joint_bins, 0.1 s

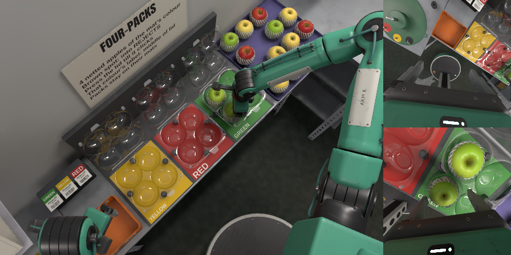R joints -22 113 -11 118 92 -47 8, 422 -501 70, 6 0 -100, 39 -92 2, 94. L joints 113 25 -87 88 -69 103 -113, 576 73 406, 0 0 -100, 0 -100 0, 110. Torso joints 676. Base. Camera 380 -12 1193, 13 -29 -95, -92 -40 0

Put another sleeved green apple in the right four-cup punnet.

143 129 117 125 137 125 116 218 128 128 128 128 128 128 128 255 128 128 128 128
